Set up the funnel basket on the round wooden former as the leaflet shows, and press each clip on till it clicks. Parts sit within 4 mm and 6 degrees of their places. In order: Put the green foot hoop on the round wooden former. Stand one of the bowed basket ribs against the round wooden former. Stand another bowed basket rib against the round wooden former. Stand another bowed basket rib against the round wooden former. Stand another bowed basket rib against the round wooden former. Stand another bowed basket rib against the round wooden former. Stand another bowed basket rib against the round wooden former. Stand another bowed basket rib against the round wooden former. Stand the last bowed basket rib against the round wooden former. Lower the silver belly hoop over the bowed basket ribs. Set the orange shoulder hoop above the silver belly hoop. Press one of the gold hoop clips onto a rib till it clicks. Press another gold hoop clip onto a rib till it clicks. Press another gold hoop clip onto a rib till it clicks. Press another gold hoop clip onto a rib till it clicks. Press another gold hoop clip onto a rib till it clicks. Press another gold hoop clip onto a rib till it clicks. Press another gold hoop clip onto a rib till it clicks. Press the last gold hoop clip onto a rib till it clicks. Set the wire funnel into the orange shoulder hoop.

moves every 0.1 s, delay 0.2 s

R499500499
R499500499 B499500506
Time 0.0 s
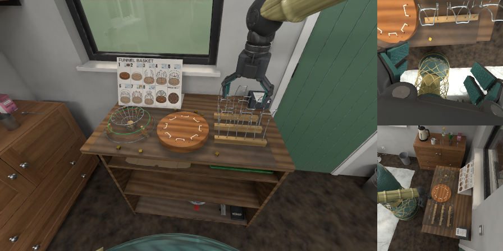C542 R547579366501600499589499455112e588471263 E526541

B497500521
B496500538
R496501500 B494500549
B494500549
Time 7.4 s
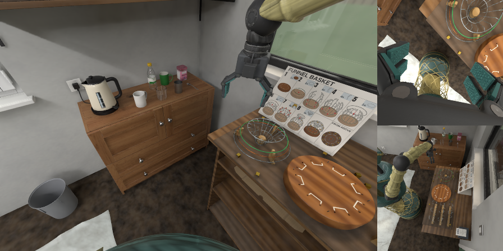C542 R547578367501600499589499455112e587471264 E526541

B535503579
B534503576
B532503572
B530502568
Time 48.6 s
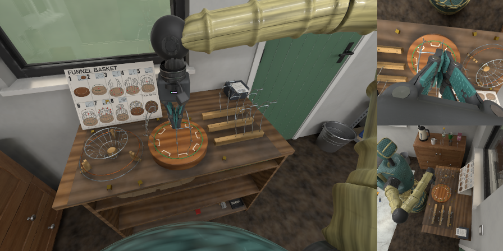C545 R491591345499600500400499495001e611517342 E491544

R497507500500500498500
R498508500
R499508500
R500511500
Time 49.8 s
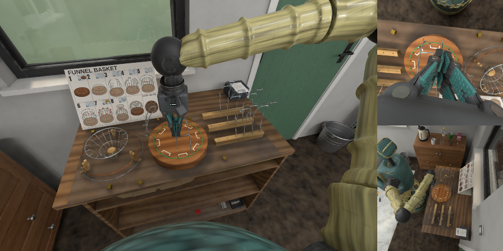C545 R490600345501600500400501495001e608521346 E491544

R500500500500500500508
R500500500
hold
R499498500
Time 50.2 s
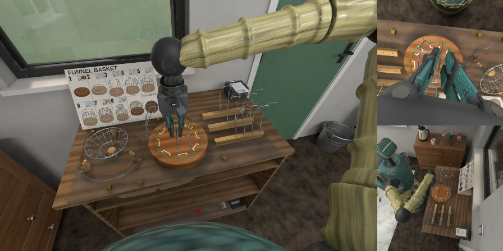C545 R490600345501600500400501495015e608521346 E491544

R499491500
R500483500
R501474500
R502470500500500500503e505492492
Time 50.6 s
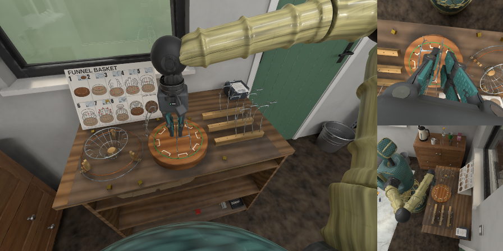C545 R490599345501600500400501495014e608520345 E491544

R508478504
R518488509
R530496515499500500500
R539500519e537518487
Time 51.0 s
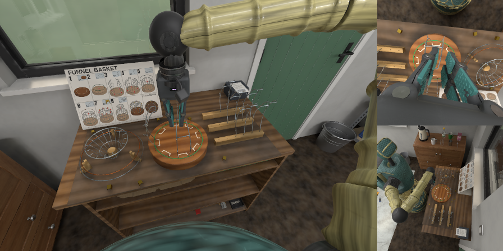C545 R492588346501600500400501495017e611517342 E491544

R544502522e540522485
R546502523e540521482
R546502523e538520480
R546502522e536520479
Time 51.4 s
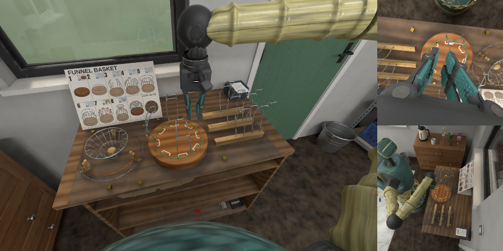C545 R507587353501600499400501495017e626524336 E491544

R546501523e533520479
R546501523e531520479
R546502523499500499500e528520480
R546502523e526519480
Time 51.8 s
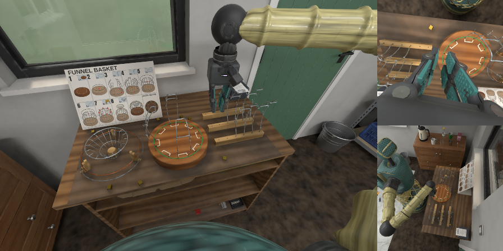C545 R528588363500600499400500495017e642533327 E491544

R546501523e524518480
R546501523e521517481
R543501521e518516483
R539501520
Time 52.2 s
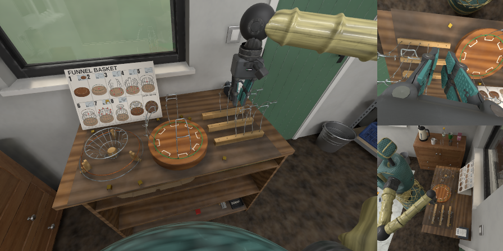C545 R548589373500600497400500495017e654542317 E491544

R528501515500500500500
R518500510
R509500505
hold
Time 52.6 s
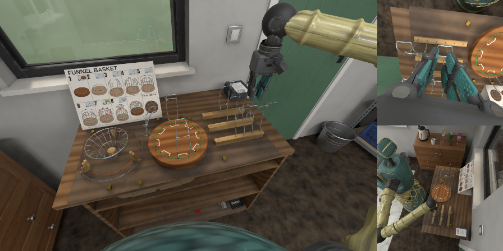C545 R564590381500600497400500495017e660548311 E491544

hold
hold
R498506499
R497514499501501499500
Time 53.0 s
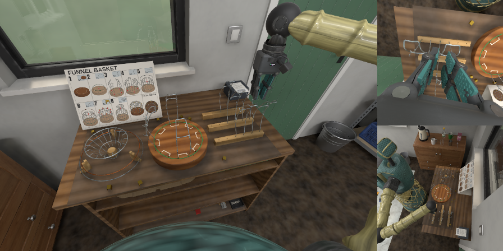C545 R567590382500600497400500495017e661548310 E491544

R497521499
R498523499
R499522499
R500516499500500500483
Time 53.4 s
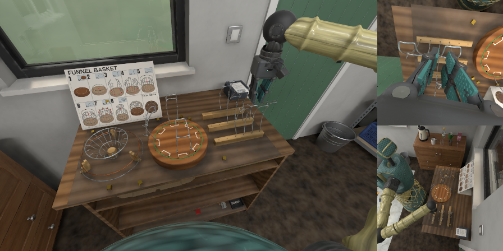C545 R566595382501600498400501496017e661550310 E491544

R500508499
R499502499
hold
R499498500
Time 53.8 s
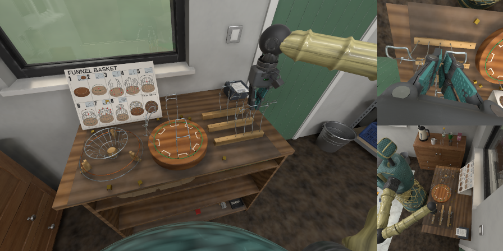C545 R566603381501600498400501496001e662552310 E491544

R500491500
R499481500e498496501
R498470500e497494502
R496464500500502500500
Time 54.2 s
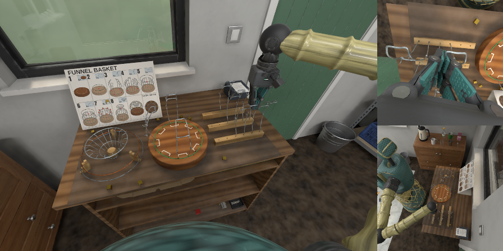C545 R566601381501600498400501496001e662551310 E491544

R489470499500508500500
R481480497500515500500
R472490495500523500500
R466497493500530500500
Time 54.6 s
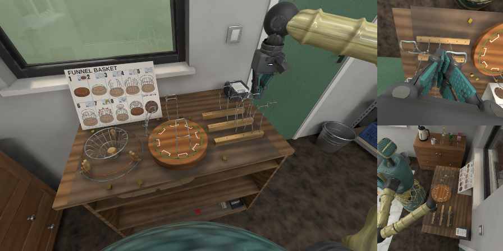C545 R564588382501600498400501502001e659547311 E491544

R463500493500532500500e482484516
R462500493500532500500e481484516
R463500493500533500500e480482515
R463499493501533500500e479480514
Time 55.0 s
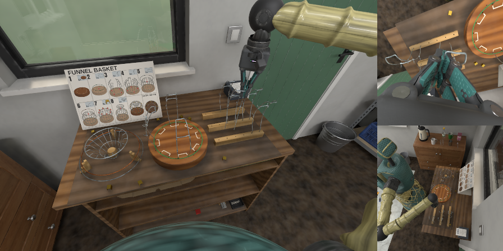C545 R551586379501600499409501541001e653539317 E491544

R462499492501533500500e478480514
R462500492500533500500
R463500493500533501500
R464500494501532501500
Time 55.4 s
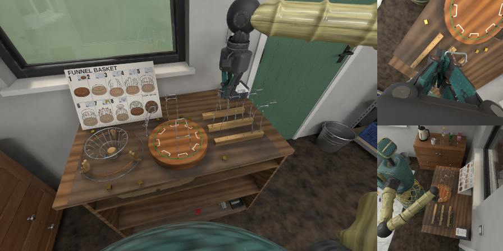C545 R535586376501600500439501579001e643530324 E491544

R469501494500528500500e476482511
R474504495500523500500e479488510
R484509497500515500500e487495507
R493512498500507500500
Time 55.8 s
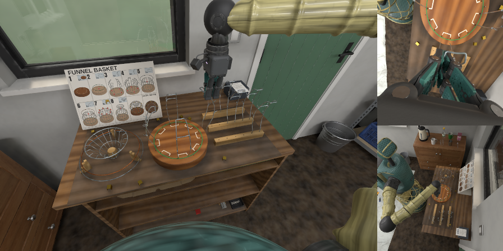C545 R520586374501600500481500598001e631521329 E491544

R498508499
hold
hold
hold
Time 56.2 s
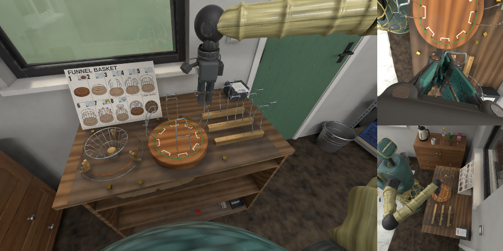C545 R515590373501600500496500600001e627519332 E491544

R500504500
R500507500
R499509500
R499509499
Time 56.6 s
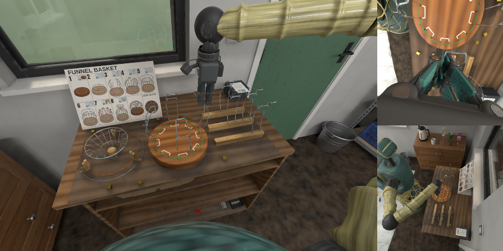C545 R516591373501600500495500600001e628520332 E491544

R499511499
R500513500
R500514500
R500513500e502508504
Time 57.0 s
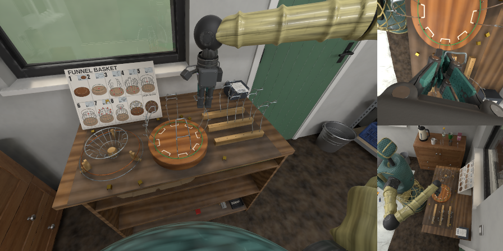C545 R515596373501600500495500600001e627521333 E491544

R499508500e502505503
hold
hold
hold
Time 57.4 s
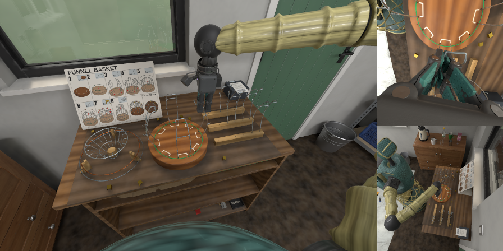C545 R515601373501600500495500600001e627523334 E491544

R500500500500500500510
R500500500500500500508
hold
hold
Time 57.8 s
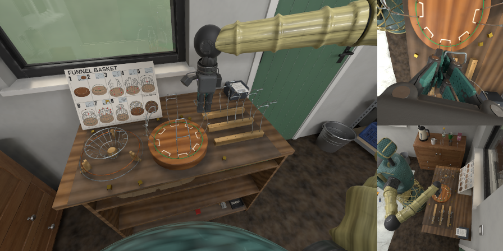C545 R516601373501600500495500600008e627523334 E491544

R499496500
R499488500
R500478499
R500471499e502492493
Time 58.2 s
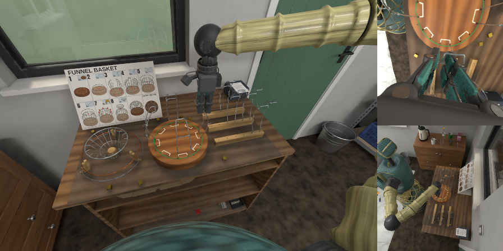C545 R515600373501600500495500600014e627523334 E491544

R503473502500504500503
R508482507500509500500
R516492512500516500500
R524498517500523500500e513502490
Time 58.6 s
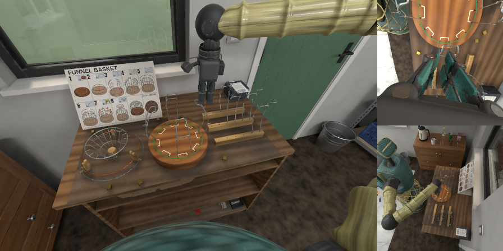C545 R517589373501600500500500600017e628519331 E491544

R529501520499528500500e514505491
R530502522499531499500e513504491
R530502523500532499500e512502490
R530501523500531499500e511502490
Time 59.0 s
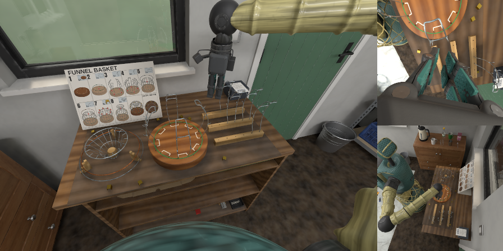C545 R527588381500600499535501594017e633520327 E491544

R531501523500531499500e510502491
R531502523500531499500e509502492
R531502522500531499500e508502493
R531501522500531499500e508502493
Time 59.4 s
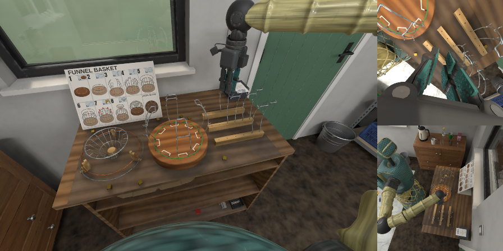C545 R541589391501600498574501567017e638521323 E491544

R530501522500531499500e506501494
R528502521500529499500e505501495
R522501517500523500500
R515500512500516500500
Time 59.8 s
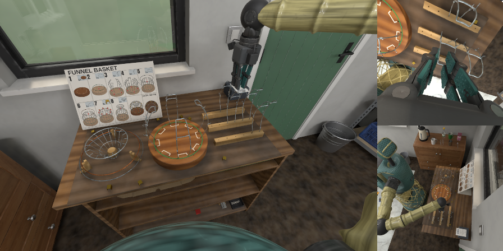C545 R554590401500600498596500526017e641522320 E491544

R509500506500510499500
R503500502
hold
hold
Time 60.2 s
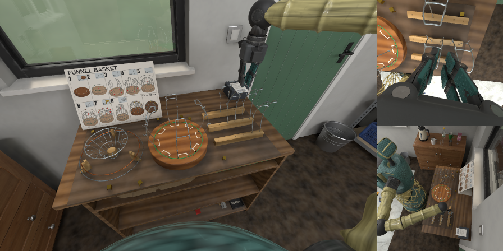C545 R561590405500600497600500505017e642522319 E491544

hold
R500507499
R500514499500501499500
R500521499
R499523499e503510504
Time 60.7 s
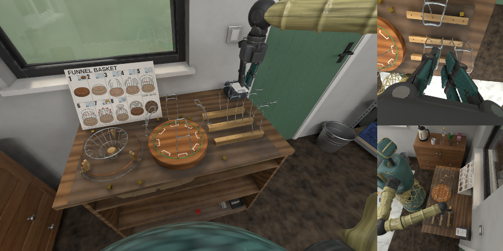C545 R561591405501600497600500505017e642522319 E491544

R500521499
R500516500
R499508500
hold
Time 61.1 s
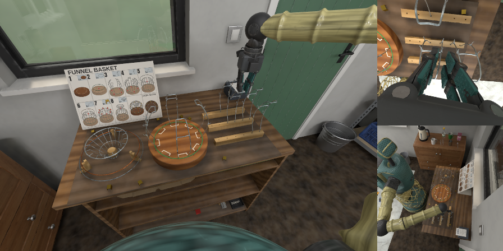C545 R561600405501600497600499504017e643525320 E491544

R500499499
R500499499501500500483
hold
hold
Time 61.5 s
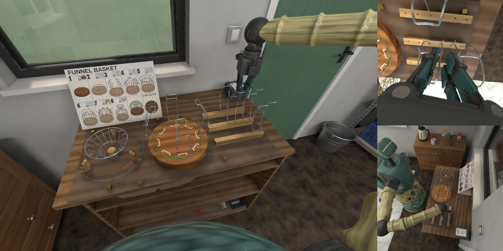C545 R561602405501600497600499504017e643526321 E491544

hold
R500494500
R500485500
R498474500
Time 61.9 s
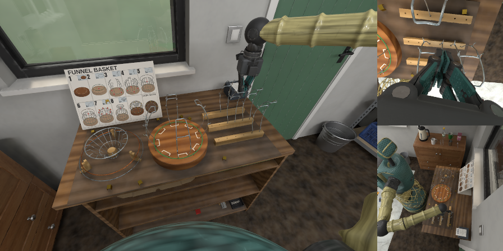C545 R561602405501600498600499504001e643526321 E491544

R495465500500499500500e496489497
R489466502500498500500e491489502
R479477504500496500500e484488508
R465489505500494499500e476487516
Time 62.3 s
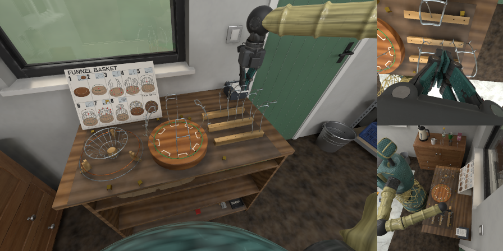C545 R560593405501600498600499505001e642523319 E491544

R453496506500492500500e468488523
R445498507500491500500e464488525
R444500507501490500500e462491526
R445500509501490501500e461492525
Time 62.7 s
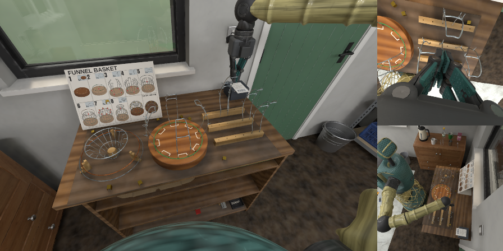C545 R547586407502600498599499513001e632517325 E491544

R445500510501490501500e459494524
R445499513501490501500e458497524
R446500516501490501500e456500525
R447500517501490501500e455501524
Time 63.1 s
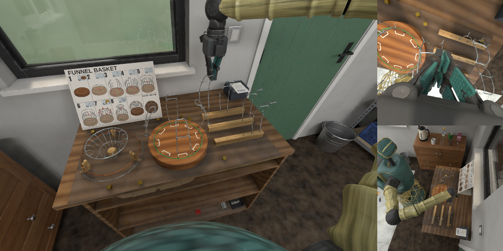C545 R523586411502600498596499528001e615513337 E491544

R447500515501490501500e454502522
R446500510501490501500e455502519
R444500504501490501500e456502516
R445499497501489501500e459501512
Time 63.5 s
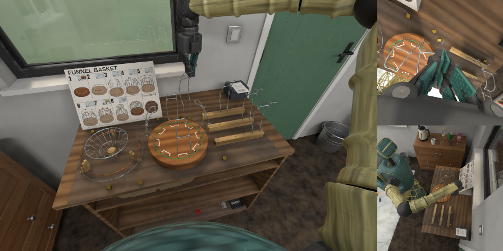C545 R500586418502600499591499542001e595513347 E491544

R447500488501489501500e463500509
R452500477501490501500e470498505
R459499466501490501500e479495501
R473499459500490501500e493493497
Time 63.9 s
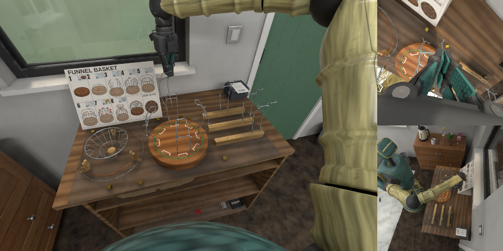C545 R476586417501600500583499556001e577514353 E491544

R490499457500490501500e507491493
R505500459500491501500e519493492
R516502464499492500500e525495492
R516507474499494500500e522499495
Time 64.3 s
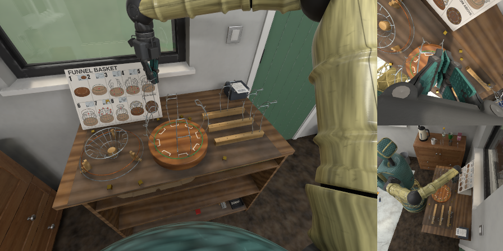C545 R464586401501600501574499568001e573510352 E491544

R510512486
R504512494499499500500
R502506498
hold
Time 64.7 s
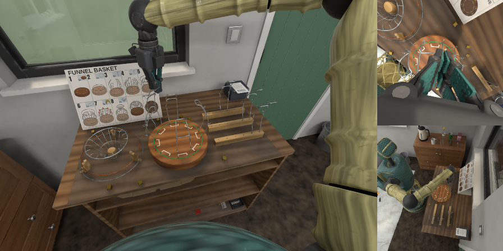C545 R469589390500600501567499574001e580510350 E491544

hold
hold
hold
hold
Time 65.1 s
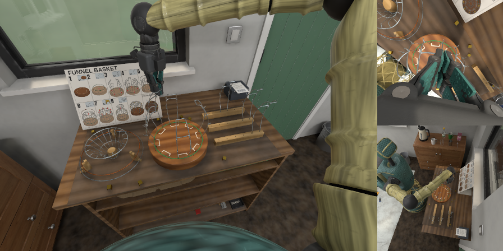C545 R470591389500600500567500574001e581510350 E491544

R500500501
hold
hold
hold
hold
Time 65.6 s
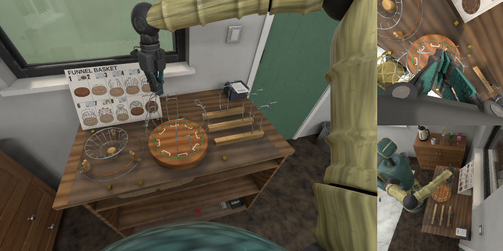C545 R470591390500600500567500574001e581510350 E491544

R500503499
R500507499
R499509499
R499509500
R500511500
